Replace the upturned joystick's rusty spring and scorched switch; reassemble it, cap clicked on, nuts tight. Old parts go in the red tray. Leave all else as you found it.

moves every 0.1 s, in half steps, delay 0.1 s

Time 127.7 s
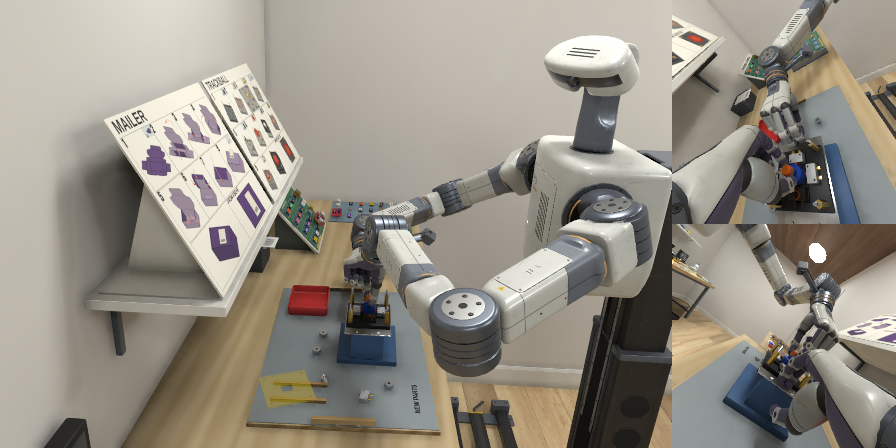C521 R523660546497581441497441419028t515525624i524568625m506569625r490540566l478539559e587626640 L521647524500600500531500405004t515467625i515439626m506457574r490460566l479461559e547604421

Lt502482493i503518492m500500497r500499498l500499498
Lt503472487i505528486r500500497l501500497
Lt504470486i506530485m500500497r500500497l501500497
Lt504470486i506530485m500500497r500500497l501499498
Lm500500497r500500497l500500498
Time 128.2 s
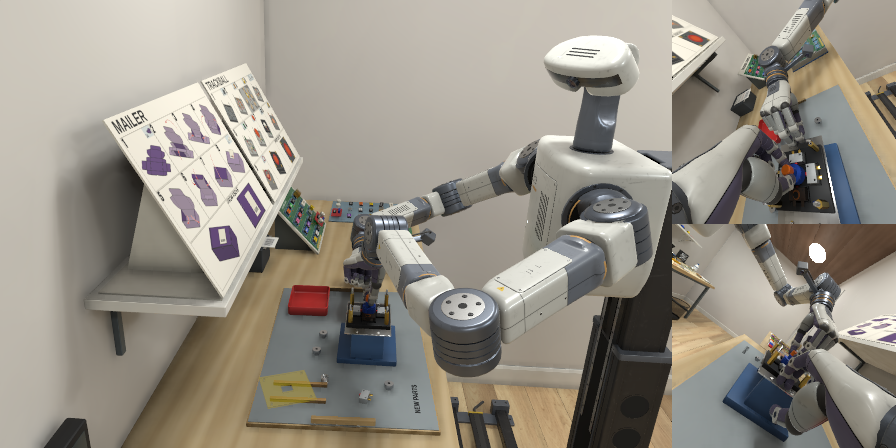C521 R523660546497581441497441419028t515525624i524568625m506569625r490540566l478539559e587626640 L521647524500600500531500405001t515465624i516441625m506456571r490460563l479461556e547604421

Lm500500497r500500497l500500498
Lm500500497r500500497l500500498
hold
Lm500500497r500499498l500499498
hold
Lm500500497r499499498
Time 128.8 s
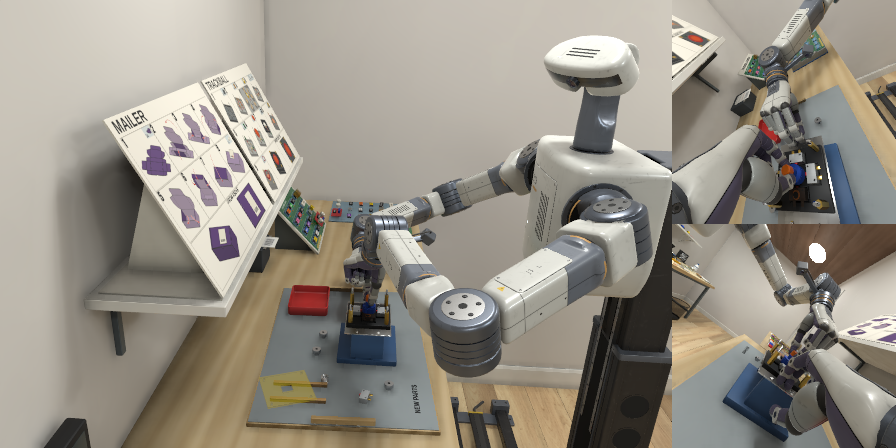C521 R523660546497581441497441419028t515525624i524568625m506569625r490540566l478539559e587626640 L521647524500600500531500405001t515465624i516441625m506456566r491459558l479460552e547604421

L498500500
Lm500499498r500499499l500499499
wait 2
L498496500r499499499
Rm499486497 L498492500
L498490500
L498486500
